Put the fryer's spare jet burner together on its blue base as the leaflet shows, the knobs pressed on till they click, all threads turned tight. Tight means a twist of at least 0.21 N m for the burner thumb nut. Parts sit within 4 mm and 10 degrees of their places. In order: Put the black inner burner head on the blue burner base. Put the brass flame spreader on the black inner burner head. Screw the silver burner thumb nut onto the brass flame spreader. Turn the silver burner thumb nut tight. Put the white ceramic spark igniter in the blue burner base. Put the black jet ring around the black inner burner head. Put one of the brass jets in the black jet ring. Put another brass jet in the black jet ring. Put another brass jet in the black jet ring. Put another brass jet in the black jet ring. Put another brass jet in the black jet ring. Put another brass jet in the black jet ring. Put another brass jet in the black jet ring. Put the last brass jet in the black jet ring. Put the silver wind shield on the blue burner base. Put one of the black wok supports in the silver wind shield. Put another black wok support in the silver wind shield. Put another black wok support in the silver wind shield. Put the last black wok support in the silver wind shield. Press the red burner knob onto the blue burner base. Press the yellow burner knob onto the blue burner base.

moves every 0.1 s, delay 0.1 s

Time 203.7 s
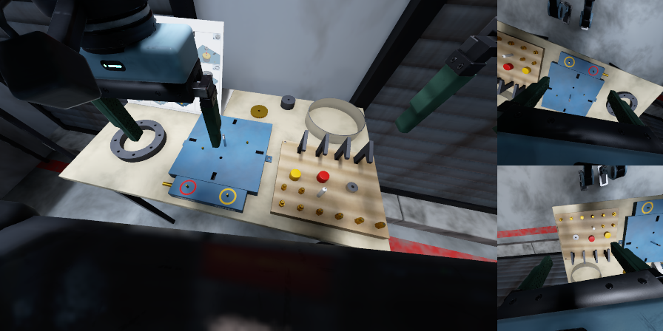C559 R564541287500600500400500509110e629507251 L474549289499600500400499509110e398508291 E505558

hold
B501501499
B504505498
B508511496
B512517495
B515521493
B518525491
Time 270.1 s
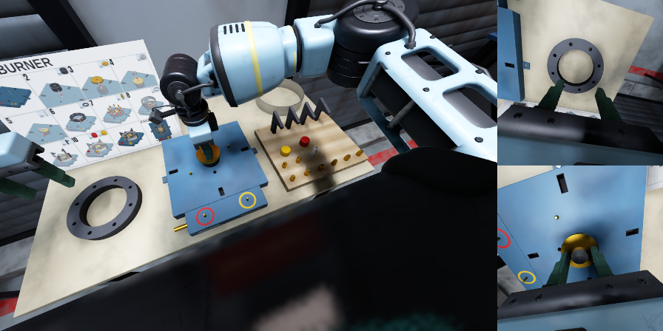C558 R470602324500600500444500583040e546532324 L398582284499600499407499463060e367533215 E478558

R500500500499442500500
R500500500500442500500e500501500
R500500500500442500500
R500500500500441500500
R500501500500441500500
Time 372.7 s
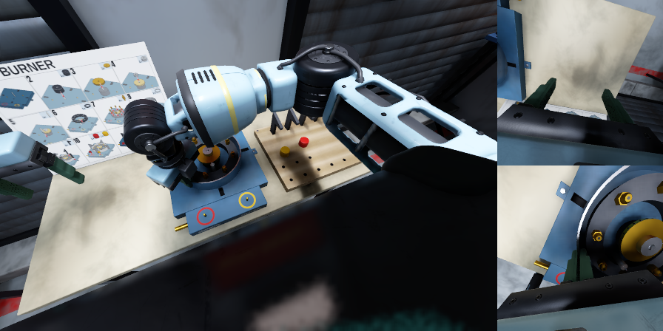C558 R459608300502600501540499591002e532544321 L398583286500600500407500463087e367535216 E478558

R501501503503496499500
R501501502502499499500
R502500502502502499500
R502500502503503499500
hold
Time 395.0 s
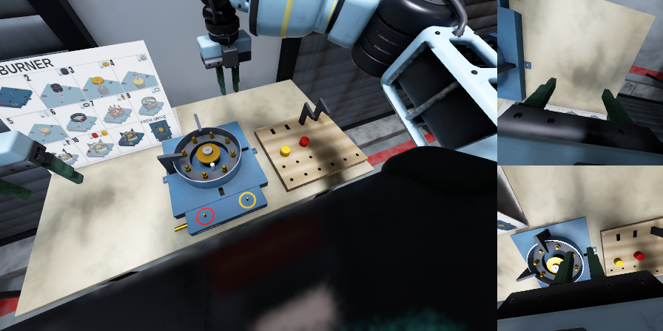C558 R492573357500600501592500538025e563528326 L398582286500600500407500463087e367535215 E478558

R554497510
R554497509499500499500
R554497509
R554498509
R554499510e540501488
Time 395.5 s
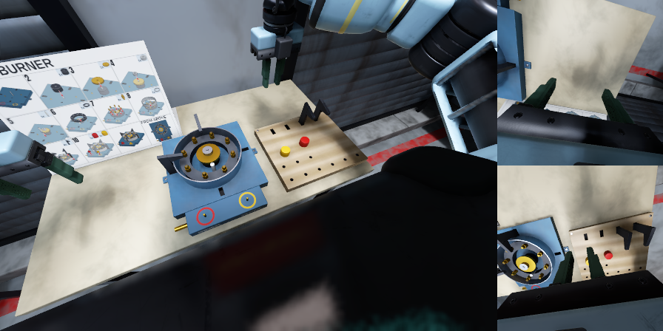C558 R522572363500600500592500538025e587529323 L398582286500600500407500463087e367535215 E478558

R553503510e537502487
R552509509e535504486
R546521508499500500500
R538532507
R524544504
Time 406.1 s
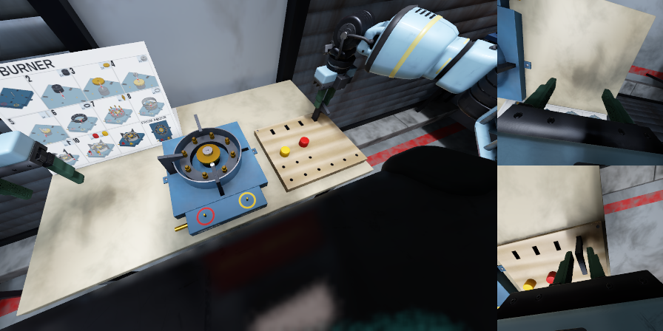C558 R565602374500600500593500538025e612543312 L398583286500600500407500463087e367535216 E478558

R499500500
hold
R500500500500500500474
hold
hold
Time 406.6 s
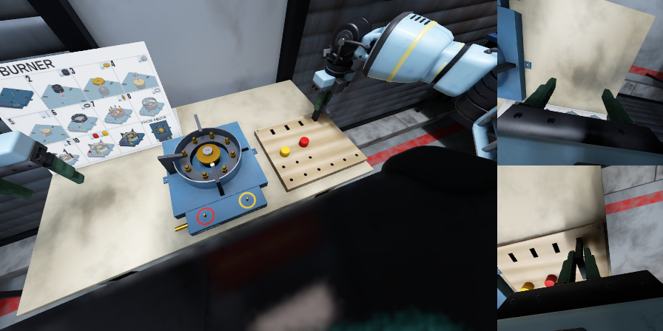C558 R564602374500600500593500538009e612543313 L398583286500600500407500463087e367535216 E478558

hold
R500498500
R500486500
R498471499500502500500
R489465493500511500500e498485502
R476467486500521500500
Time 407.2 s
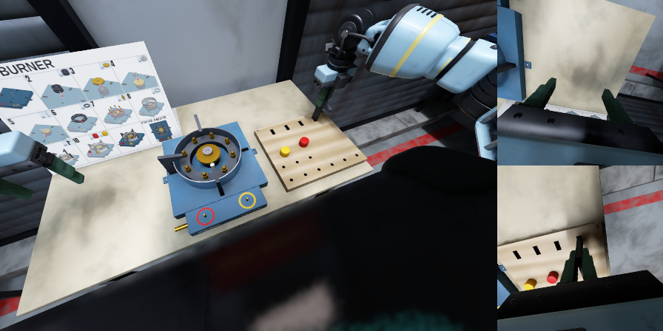C558 R563594373500600500594500535009e611540313 L398583286500600500407500463087e367535215 E478558

R465477480500526500500
R458488477499528500500
R456495476499528500500
R456496475499528500500
R456495475500529500500
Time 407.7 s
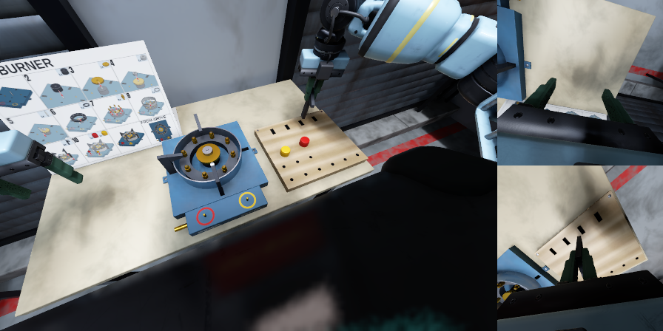C558 R543585362500600500599500486009e605536317 L398582286500600500407500463087e367535215 E478558

R456495475500529500500
R456494475500528500500e475493511
R456495475500528500500e472493511
R455495476500529501500e469494511
R456496475499529501500e468495510
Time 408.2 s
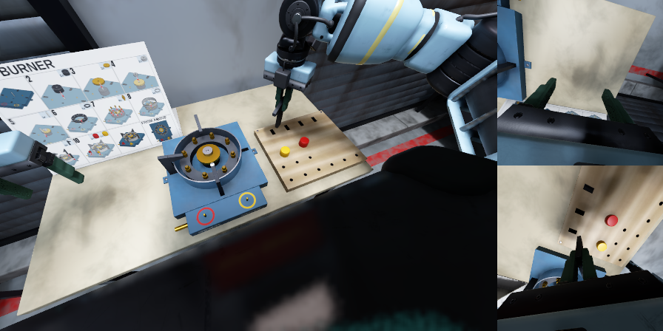C558 R519584348500600500578500438009e590535323 L398583286500600500407500463087e367535216 E478558

R456494476499528500500
R457496476500528500500
R466508481500522500500
R478522488500515500500
R489530494500508501500
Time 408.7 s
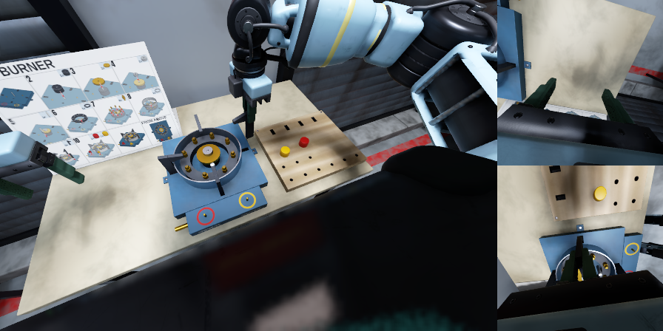C558 R498585336500600499542499409009e574535327 L398583286500600500407500463087e367535216 E478558

R497528498500503501500
R500517500
hold
hold
hold
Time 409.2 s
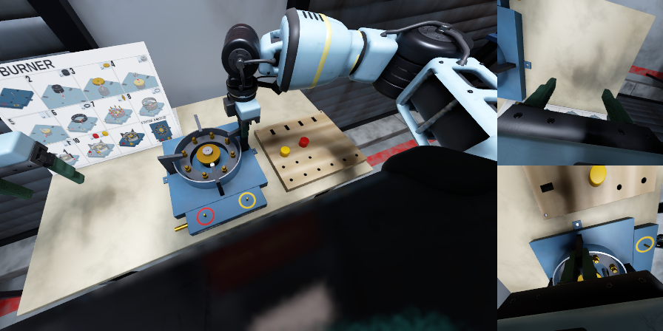C558 R496595335499600499538500407009e574539327 L398583286500600500407500463087e367535216 E478558

R501500500
hold
R501501500500500499500
R500503500
R500505500
R500506500
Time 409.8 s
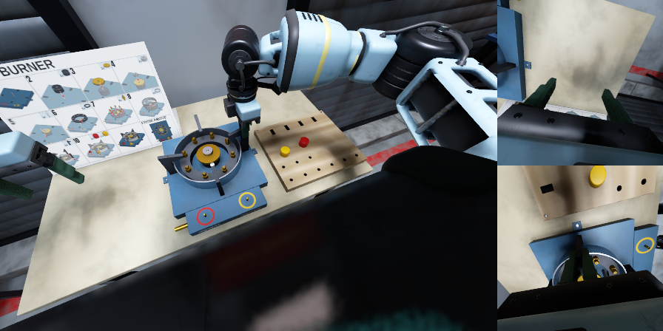C558 R496596335500600499538499407009e574540327 L398583286500600500407500463087e367535216 E478558

R500505500
R500505499
R500505500
R500505500
R500505500
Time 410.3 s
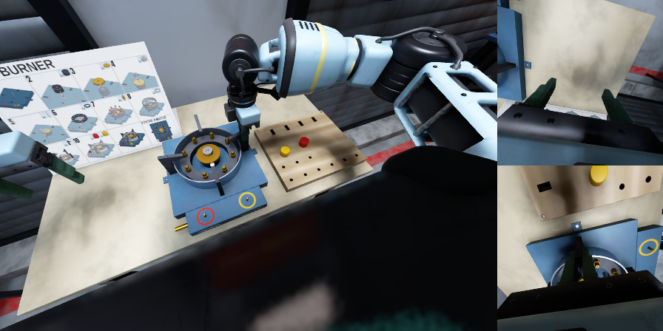C558 R497599335500600499538499407009e574541327 L398583286500600500407500463087e367535216 E478558

R500505500
R500504500
R500502500
hold
hold
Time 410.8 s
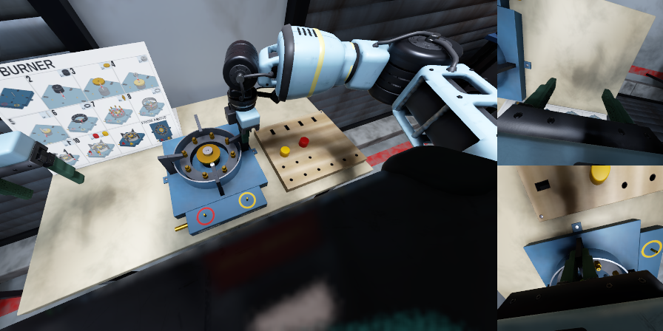C558 R497601335500600499538499407009e573542327 L398583286500600500407500463087e367535215 E478558

R500499500
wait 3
R500500500500500500540
R500500500500500500540
R500500500500500500537
hold
hold
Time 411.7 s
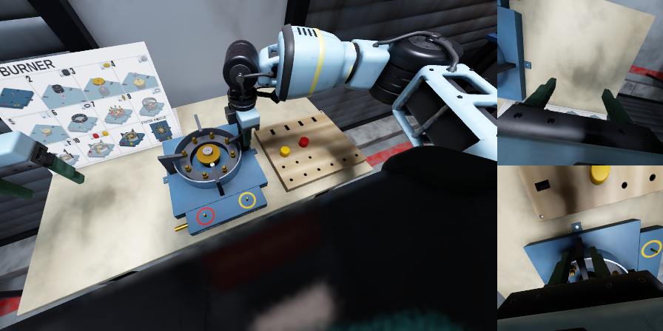C558 R497601335500600499538499407051e573542327 L398583286500600500407500463087e367535216 E478558

hold
R500498500500499500500
R501489500500492500500
R504478500500483500500
R509474501500471500500
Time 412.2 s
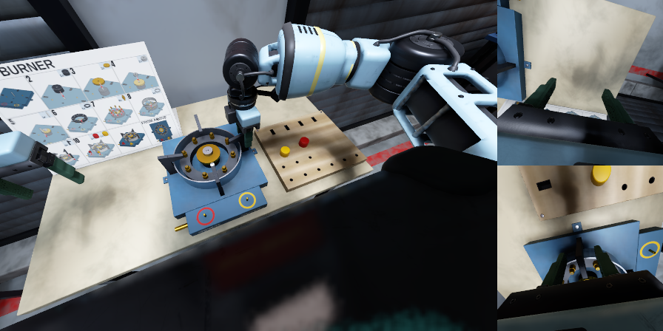C558 R497598335500600499545499411052e574540327 L398583286500600500407500463087e367535216 E478558

R514476502500461500500
R520483503500456500500
R526490503500455500500
R529496504500455500500e526499494
R529501504500455500500e526500493
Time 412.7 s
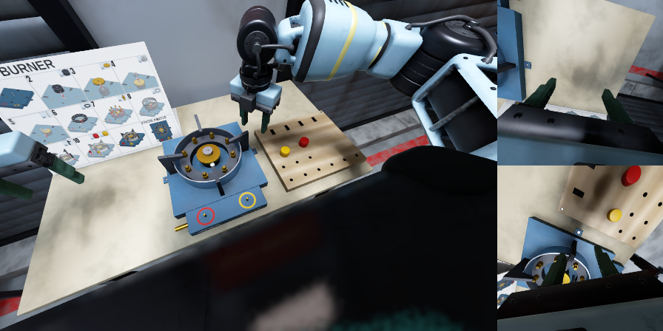C558 R507588337500600500594500465052e585537324 L398583286500600500407500463087e367535216 E478558

R528504504500455500500e526501492
R529506504500455500500e526504491
R529506504500456500500e526503490
R529506504500456499500
R528505504500455499500
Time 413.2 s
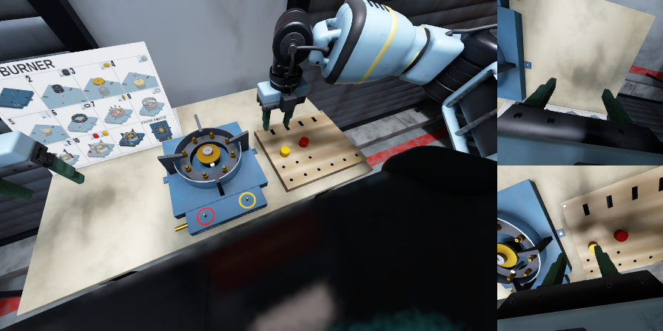C558 R523591339500600500589500546052e599539319 L398583286500600500407500463087e367535216 E478558

R528505504499455500500
R529505504499455500500
R529506504500455500500
R527508504500455500500e522501486
R526512504500455500500e518501487
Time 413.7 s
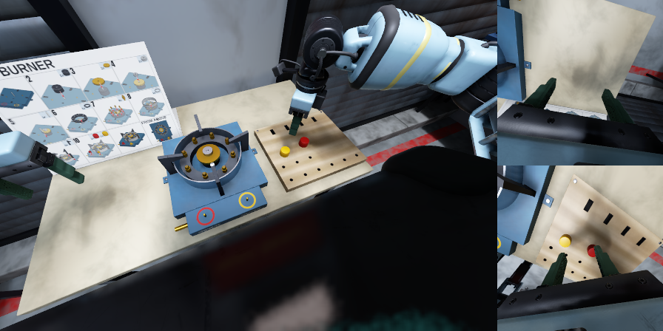C558 R538594341500600500525500597052e612541313 L398583286500600500407500463087e367535216 E478558

R522517504500456500500e515504489
R517522503500460500500e512505491
R511525501500475500500
R505524501500491500500
R502517500
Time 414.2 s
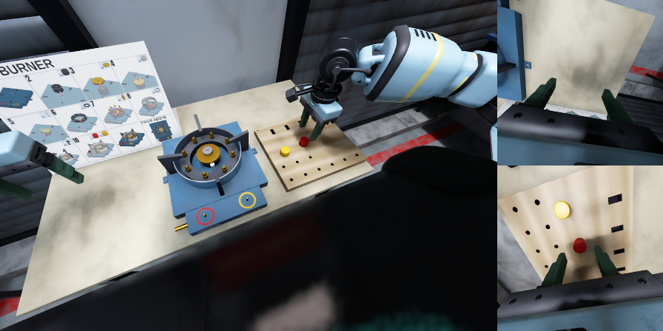C558 R548604343500600500462500593052e617543308 L398583286500600500407500463087e367535215 E478558

hold
hold
hold
R500506501
R499513501
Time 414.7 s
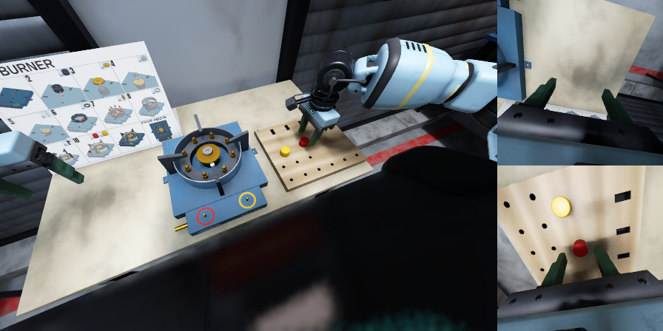C558 R548608343500600500462500593052e617544308 L398583286500600500407500463087e367535216 E478558

R499516500
R500513500
R500508500
R500502500
hold
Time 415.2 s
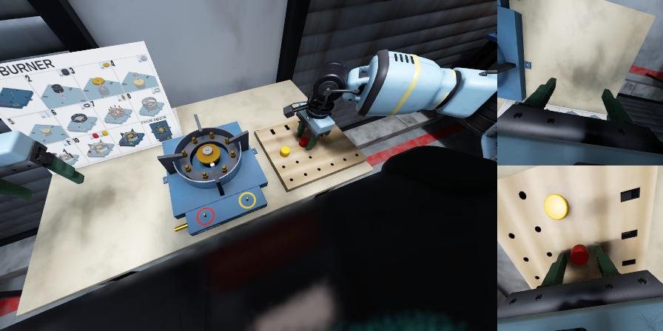C558 R548613343500600500462500593052e616546309 L398583286500600500407500463087e367535216 E478558

hold
R500500500500500500460
R500500500500500500460
R500500500500500500460
R500500500500500500468
hold
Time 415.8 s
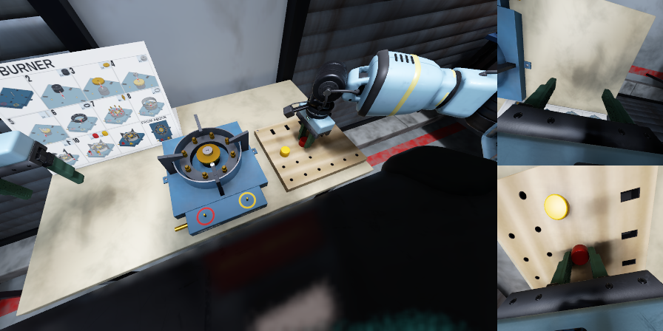C558 R548613343500600500462500593030e616546309 L398583286500600500407500463087e367535216 E478558

hold
R497493497
R491481492
R480475484
R468479474
R461484468
